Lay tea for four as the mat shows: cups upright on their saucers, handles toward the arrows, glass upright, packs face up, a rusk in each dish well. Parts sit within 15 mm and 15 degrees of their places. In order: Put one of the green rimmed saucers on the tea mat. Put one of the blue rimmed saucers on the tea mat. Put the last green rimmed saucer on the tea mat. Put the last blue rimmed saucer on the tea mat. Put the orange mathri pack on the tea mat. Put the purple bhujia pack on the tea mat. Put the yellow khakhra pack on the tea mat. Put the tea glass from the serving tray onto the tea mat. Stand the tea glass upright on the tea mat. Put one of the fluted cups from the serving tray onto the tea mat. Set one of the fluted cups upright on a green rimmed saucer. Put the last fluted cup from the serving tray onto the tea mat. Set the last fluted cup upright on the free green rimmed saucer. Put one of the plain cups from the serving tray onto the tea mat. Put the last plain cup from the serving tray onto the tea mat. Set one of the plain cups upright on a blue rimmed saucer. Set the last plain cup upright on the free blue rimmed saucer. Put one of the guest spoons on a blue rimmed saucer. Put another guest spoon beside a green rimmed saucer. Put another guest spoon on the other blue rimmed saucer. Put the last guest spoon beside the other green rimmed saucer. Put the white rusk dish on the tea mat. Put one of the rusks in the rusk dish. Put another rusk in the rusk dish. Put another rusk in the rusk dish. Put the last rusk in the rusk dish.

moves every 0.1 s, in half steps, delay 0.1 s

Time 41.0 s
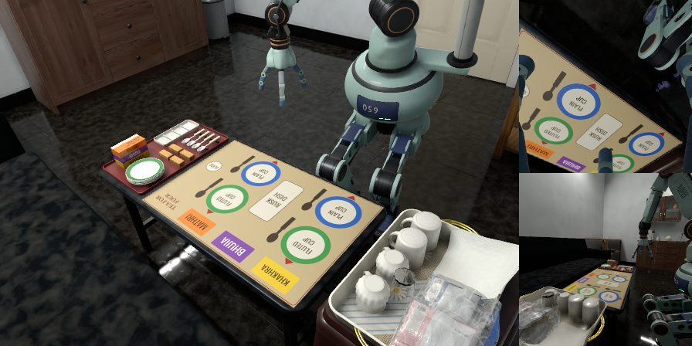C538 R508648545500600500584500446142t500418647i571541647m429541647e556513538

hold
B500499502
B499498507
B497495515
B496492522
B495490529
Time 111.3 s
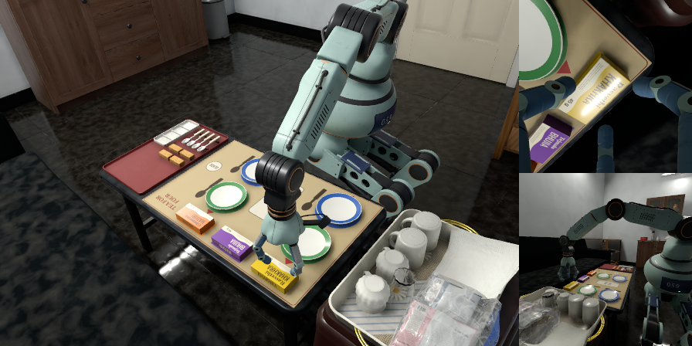C538 R506679397500600500458500409059t500461646i532518646m468518646e548572459

R607452462502432500500t500500501i502501501m498501501
R607458462502432500500
R607462462500434500500
R611468461500434500500
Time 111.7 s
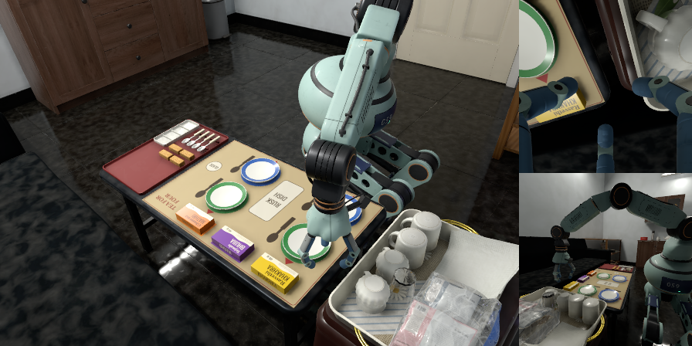C538 R530669388500600500508500400062t500461647i534519647m466519647e562564457

R613474460502434500500
R607478462502438500500
R599484463500442500500
R584488470500452498500
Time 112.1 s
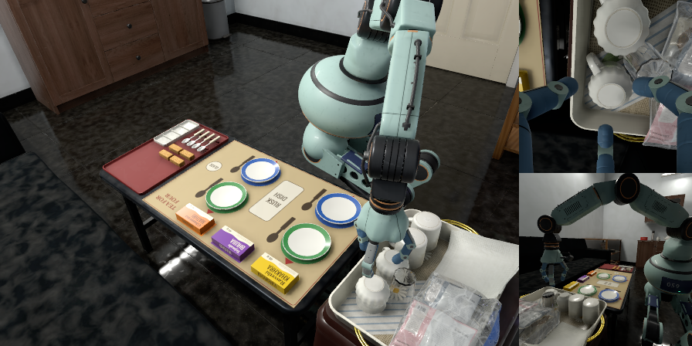C538 R556664379499600500558501418062t500461647i534519647m466519647e575564455

R561490478500466498500
R534494487500480500500
R513498495500492500500
hold
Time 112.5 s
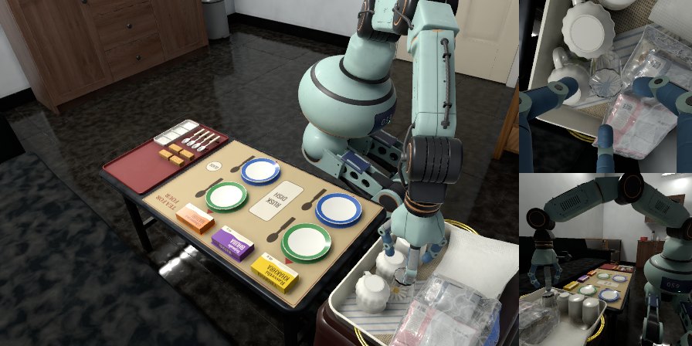C538 R562663377500600500568501427062t500461647i534519647m466519647e579565455

hold
R500500500
R500504500500498500500
R500518502500492500500
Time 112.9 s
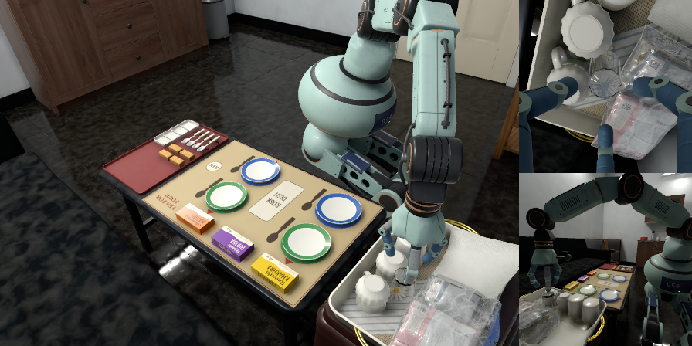C538 R562663377500600500569500428062t500461647i534519647m466519647e579565455

R501534504500486500500
R501550504500488500500
R500556502500492500500
R500548500
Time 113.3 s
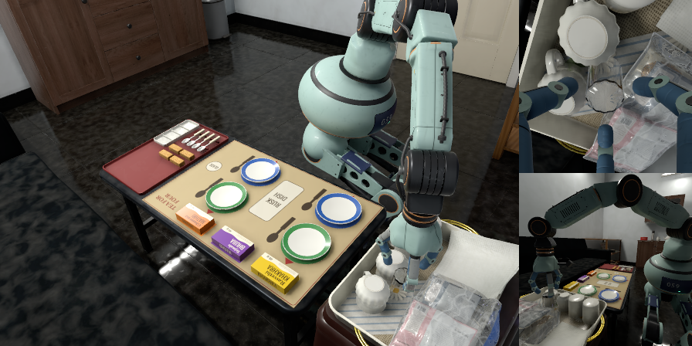C538 R562673377500600501574500433062t500461647i534519647m466519647e578570453

R500532500
R500516500
R500504500
hold
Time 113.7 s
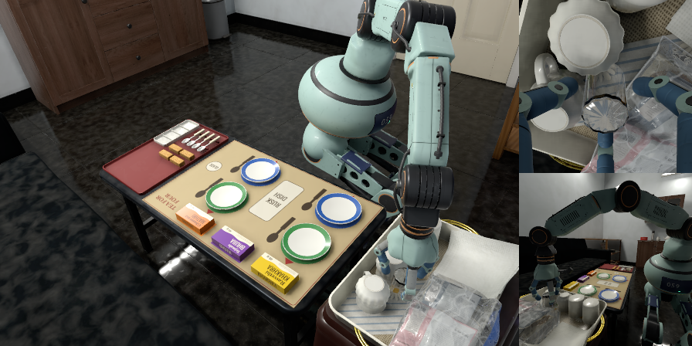C538 R562677377500600500574500433062t500461647i534519647m466519647e578573452

hold
Rt500507500i495497500m505497500
Rt500513500i489494500m510494500
Rt500513500i489494500m510494500
Rt500513500i489494500m510494500
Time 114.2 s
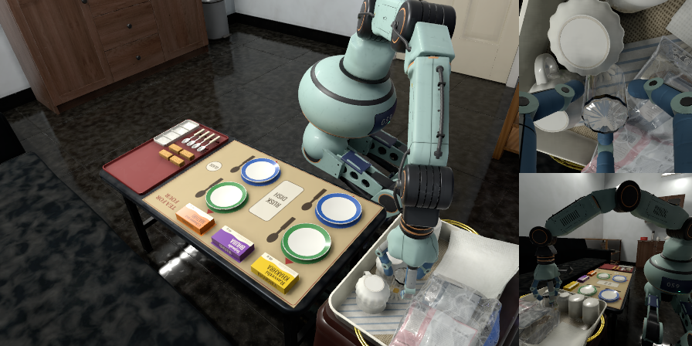C538 R562677377500600500574500433043t500471647i526515647m473516647e578573452

Rt500503499i498499499m503498499
Rt500506497i493496496m508494496
Rt500509494i488492493m513491493
Rt500509496i489493495m512492495
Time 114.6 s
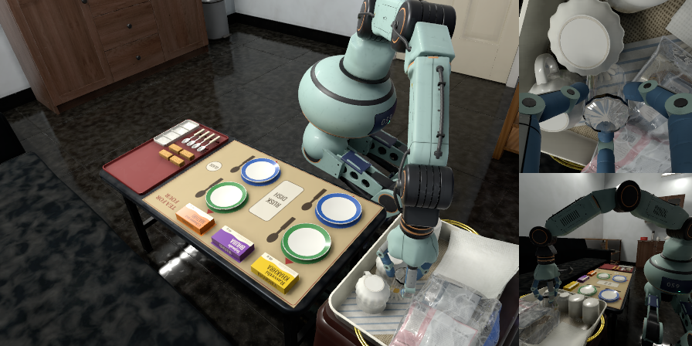C538 R562677377500600501574500433040t500473647i524514646m475515647e578573452

Ri490495496
Rt500510497i488494496m512492495
Rt500512496i487493495m514491494
Rt500513495i485492494m516490493
hold
R500496500
R500474500
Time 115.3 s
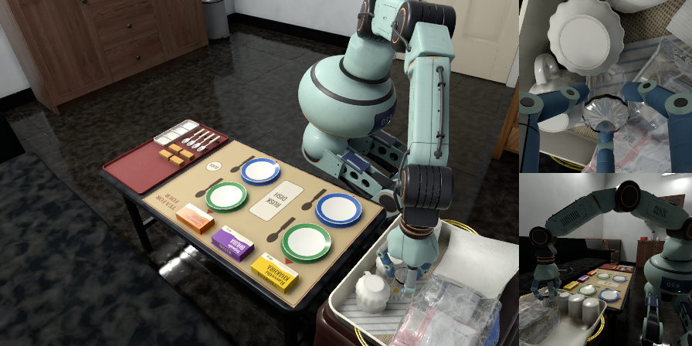C538 R562677377500600501574500433040t500473646i524513646m475515646e578573452

R500448502
R497418507500500502500
R493402518503500506500
R479418551513500514500
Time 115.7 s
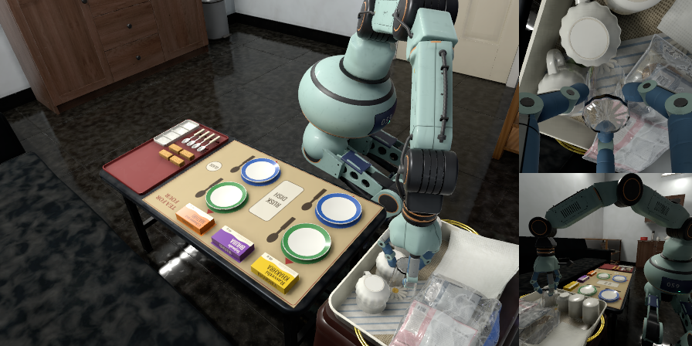C538 R562664378499600501574501433040t500473646i524513646m475515646e580561456

R467452586523500522500
R459482605526500528500
R456502612528500529500
R454512614530500531500
